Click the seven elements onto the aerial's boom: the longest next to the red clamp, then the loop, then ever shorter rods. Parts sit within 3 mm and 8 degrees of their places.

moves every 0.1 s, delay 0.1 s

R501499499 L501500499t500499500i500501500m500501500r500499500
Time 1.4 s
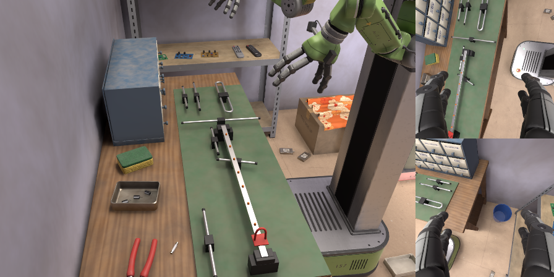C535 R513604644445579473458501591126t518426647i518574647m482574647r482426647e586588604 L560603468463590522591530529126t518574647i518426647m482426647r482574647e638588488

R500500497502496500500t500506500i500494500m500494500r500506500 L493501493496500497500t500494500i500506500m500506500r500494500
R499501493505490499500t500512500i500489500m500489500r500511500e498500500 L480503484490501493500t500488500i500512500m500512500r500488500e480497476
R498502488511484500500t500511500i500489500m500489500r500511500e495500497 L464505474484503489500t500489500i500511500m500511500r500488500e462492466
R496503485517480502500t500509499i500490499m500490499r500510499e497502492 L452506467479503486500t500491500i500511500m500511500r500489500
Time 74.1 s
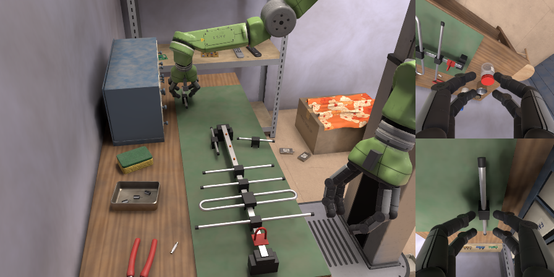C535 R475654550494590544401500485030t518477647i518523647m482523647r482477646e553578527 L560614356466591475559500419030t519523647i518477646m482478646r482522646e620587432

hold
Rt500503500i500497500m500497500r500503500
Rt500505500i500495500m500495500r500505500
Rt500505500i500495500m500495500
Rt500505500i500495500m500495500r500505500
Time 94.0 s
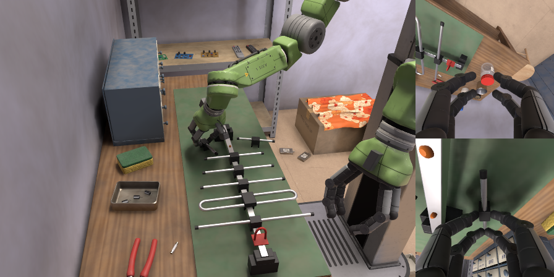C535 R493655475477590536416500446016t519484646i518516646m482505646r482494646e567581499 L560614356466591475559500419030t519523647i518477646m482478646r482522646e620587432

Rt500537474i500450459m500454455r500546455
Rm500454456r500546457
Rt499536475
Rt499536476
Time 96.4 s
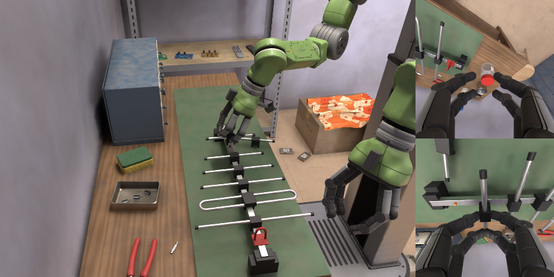C535 R511640457457590494514500401013t518487645i518515645m482504645r482495644e592593515 L560614356466591475559500419030t519523647i518477646m482478646r482522646e620587432

hold
hold
hold
R500505502499498500500
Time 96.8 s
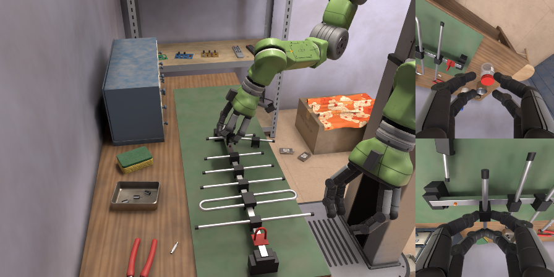C535 R511639457457590494514500401013t519487645i518515645m482504645r482495644e592593515 L560614356466591475559500419030t519523647i518477646m482478646r482522646e620587432

R499511502498497500500
R500513502498498500500
R500511501
R500512501
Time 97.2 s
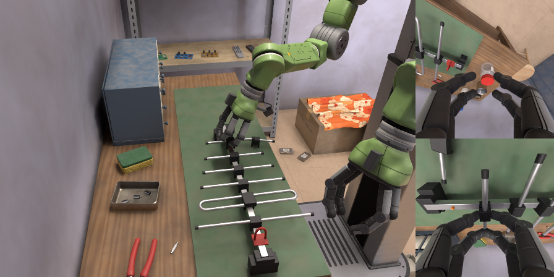C535 R510644457458590491516498401013t519487645i518515645m482504645r482495644e592594516 L560614356466591475559500419030t519523647i518477646m482478646r482522646e620587432

R499512500
R499514500
R499518501t499536476i500450460
R499518501
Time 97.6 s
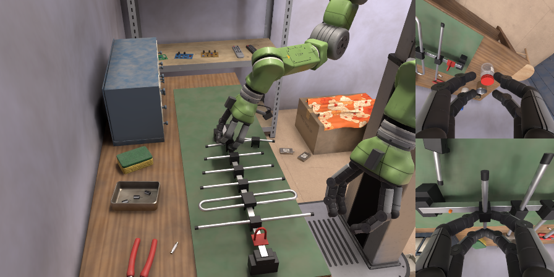C535 R510646457457590491517498401012t519487644i518515645m482504645r482495644e592594516 L561614356465590475559500419030t519523647i518477646m482478646r482522646e620587432

R498516501
R499510502
R500503502
R501499502
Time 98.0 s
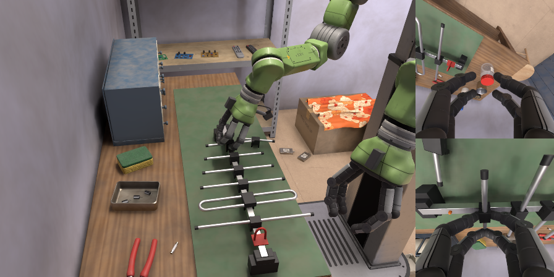C535 R510646457458590491516497401012t518486644i518515644m482504645r482495644e592594516 L561614356465590475559500419030t519523647i518477646m482478646r482522646e620587432

R501495502
R501494502
hold
hold
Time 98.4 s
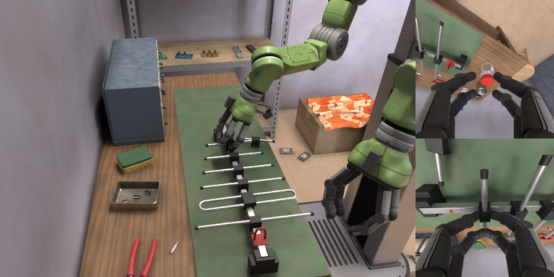C535 R510645457458590491516498401013t518486645i518515645m482504645r482495644e592594516 L560614356466591475559500419030t519523647i518477646m482478646r482522646e620587432

hold
hold
hold
R500499501t500520490i500470484m500472482r500528482
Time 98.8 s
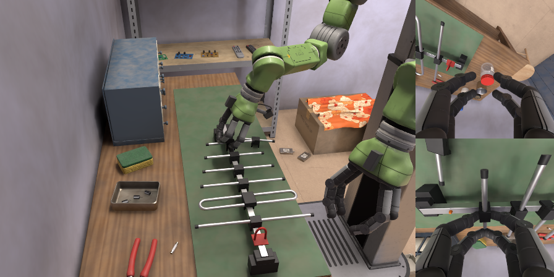C535 R510645457458590491516498401013t518486645i518515645m482504645r482495644e592594516 L560614356466591475559500419030t519523647i518477646m482478646r482522646e620587432

R500500502t500500501i500499500m500499500r500501500
R501500502t500499500i500501500m500501500r500499500
Rt500499500i500501500
Rt500498499i500500499m500501499r500499499
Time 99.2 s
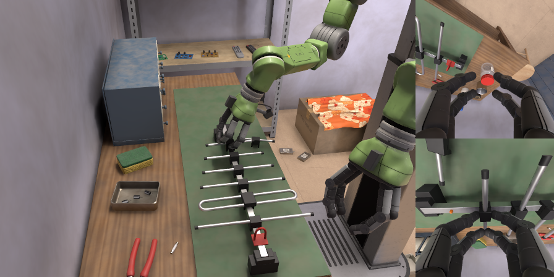C535 R510645457457590491516498401018t518484645i518518646m482506646r482493646e593594516 L560614356466591475559500419030t519523647i518477646m482478646r482522646e620587432

Rt500498499i500500499m500501499r500499499
Rt500492500i500506500m500511500r500489500
R502498502t500493501i500508501m500515501r500486501
R507489505500502500500t500496502i500506501
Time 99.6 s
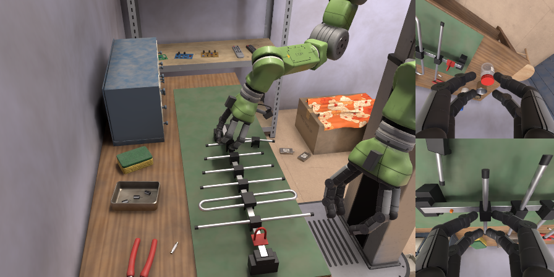C535 R510645457458590491516498401027t518479645i518521646m482512645r482487645e592594516 L560614356466591475559500419030t519523647i518477646m482478646r482522646e620587432

R513480510500505500500i500501501m500508501r500493501
R523480518500508499500i500498501r500497501
R531487524501511498500i500498500
R532495525501512498500
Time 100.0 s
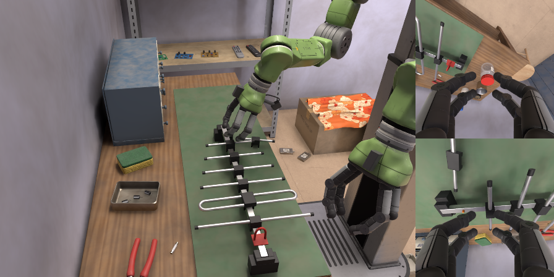C535 R517639462458590494508498400031t518477647i518524647m482522646r482478646e596594519 L560614356466591475559500419030t519523647i518477646m482478646r482522646e620587432

R529499523501511499500
R529504524501511499500
R529507524501512498500
R522511519501509498500
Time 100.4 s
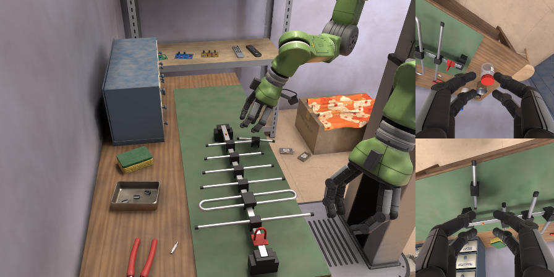C535 R530639472459591502492499400030t518477647i518523646m482522646r482477647e604595527 L560614356466591475559500419030t519523647i518477646m482478646r482522646e620587432

R512512511501505499500
R504508505
R501503502
R500501501
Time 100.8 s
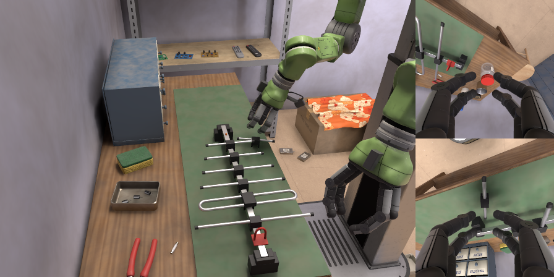C535 R535643476460592506485500401030t518477647i518523646m482522646r482477647e608595531 L560614356466591475559500419030t519523647i518477646m482478646r482522646e620587432

hold
hold
hold
R499510500
R497520500
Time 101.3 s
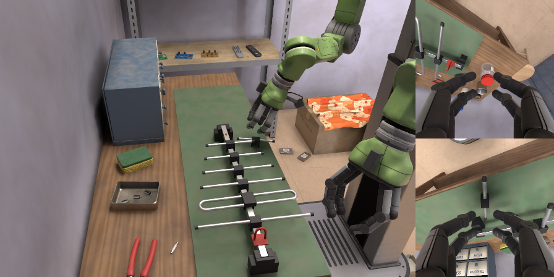C535 R535643476461592506485500401030t518477647i518523646m482522646r482477647e608595531 L560614356466591475559500419030t519523647i518477646m482478646r482522646e620587432

R496524500
R496521501
R497516501
R498512501
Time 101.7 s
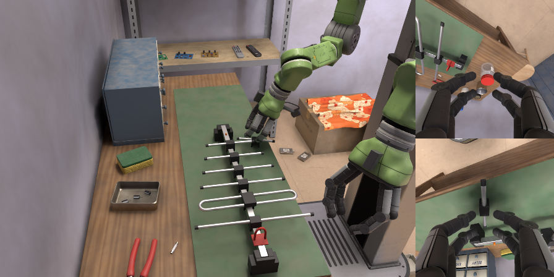C535 R533652476461592506485500401030t518477647i518523646m482522646r482477647e607596531 L560614356466591475559500419030t519523647i518477646m482478646r482522646e620587432

hold
hold
hold
R501500501t500505500i500495500m500496500r500505500
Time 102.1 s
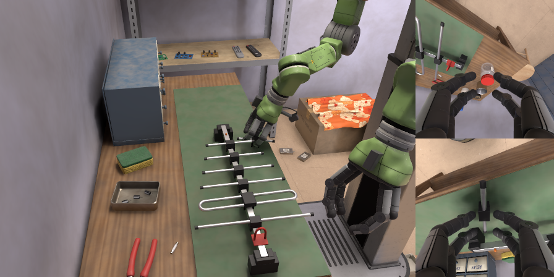C535 R532655476461592506485500401030t518477647i518523646m482522646r482477647e607596531 L560614356466591475559500419030t519523647i518477646m482478646r482522646e620587432

hold
Rt500505500m500496500r500505500
Rt500505500i500495500m500496500r500505500
Rt500505500i500495500m500496500r500505500
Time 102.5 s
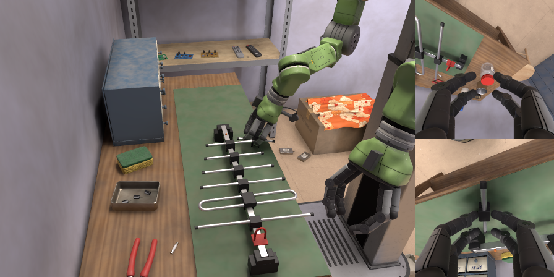C535 R532655476461592506485500401020t518482647i518519646m482519646r482482647e607596531 L560614356466591475559500419030t519523647i518477646m482478646r482522646e620587432

Rt500503500i500495500m500496500r500505500
Rt500499500i500501500m500496501r500505500
Ri500501499m500496500r500505500
Rt500500499m500495500r500505500
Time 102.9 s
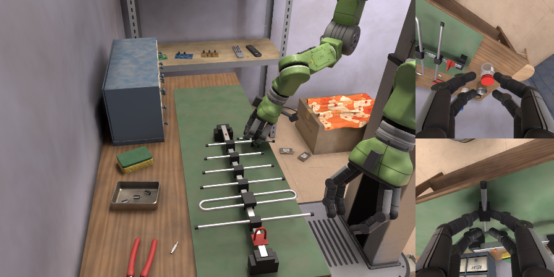C535 R532655476461592506485500401019t518483647i518518647m482514647r482488647e607596531 L560614356466591475559500419030t519523647i518477646m482478646r482522646e620587432

Rm500494500r500505500
Rm500495500r500506500
Rm500495500
Rt500507497i500490497m500490495r500510495
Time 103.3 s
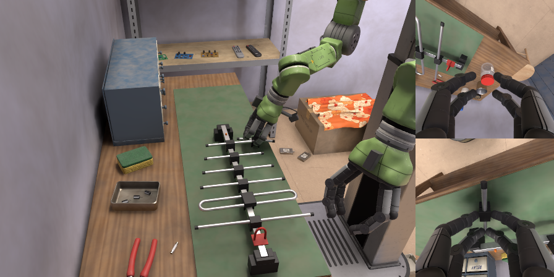C535 R532655476461592506485500401019t518483647i518518646m482508647r482494647e607596531 L560614356466591475559500419030t519523647i518477646m482478646r482522646e620587432

Rt500523489i500468484m500468480r500531479
Rt500535478i500453466m500454460r500545459
Rt500538474i500450460m500452454r500547453
hold
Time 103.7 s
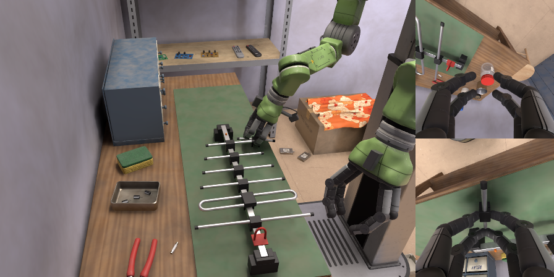C535 R532655476461592506485500401013t518487645i518516645m482505645r482496645e607596531 L560614356466591475559500419030t519523647i518477646m482478646r482522646e620587432

Rt501536475m500453455r500547454
hold
hold
R500483500
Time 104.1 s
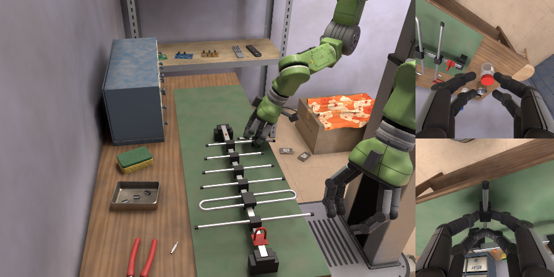C535 R532655476461592506485500401013t519487645i518516645m482505645r482497645e607596531 L560614356466591475559500419030t519523647i518477646m482478646r482522646e620587432

R497467500500499500500
R487458499500496500500
R477460497500492500500
R471472496500490500500
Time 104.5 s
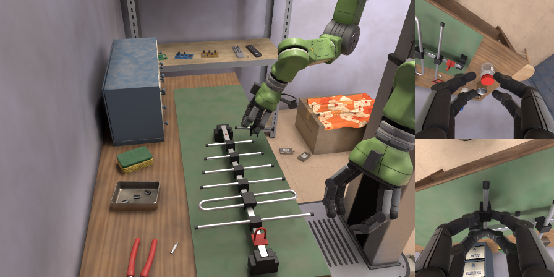C535 R529642476460592504489500401013t519487645i518516645m482505645r482497645e606595530 L560614356466591475559500419030t519523647i518477646m482478646r482522646e620587432

R469487496500489500500
R467497496500488500500
R466501495500488501500
R473506496500490501500
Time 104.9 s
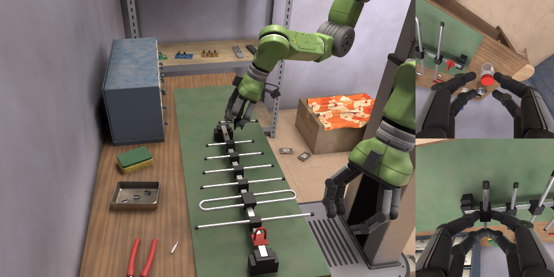C535 R515637474461592497506500400013t519487645i518516645m482505645r482497645e599594524 L560614356466591475559500419030t519523647i518477646m482478646r482522646e620587432

R483508498500494500500
R493505500499497500500
hold
R501500501500500501500
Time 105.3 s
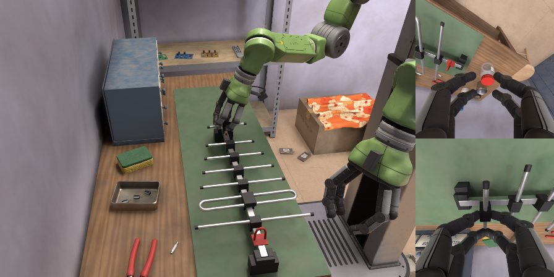C535 R508640473461592494514499401013t519487645i518516645m482505645r482497645e595594521 L560614356466591475559500419030t519523647i518477646m482478646r482522646e620587432

hold
Rt499535477i501450460
hold
hold
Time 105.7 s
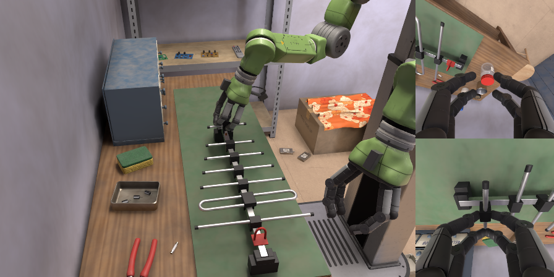C535 R508640473461592494514500401013t519487645i518516645m482505645r482497645e595594521 L560614356466591475559500419030t519523647i518477646m482478646r482522646e620587432

hold
R501503502499498502500
R501506502498496504500
R501506502
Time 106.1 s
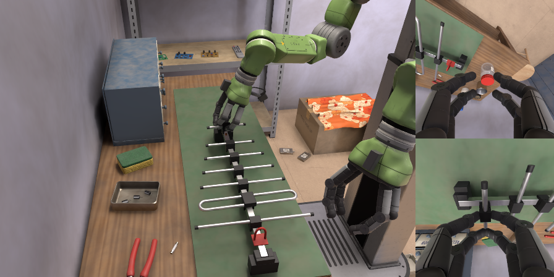C535 R508641473459591493516499401013t518487645i518516645m482505645r482497645e595594522 L560614356466591475559500419030t519523647i518477646m482478646r482522646e620587432

R501504501
R501506501
R501509501
R500512501
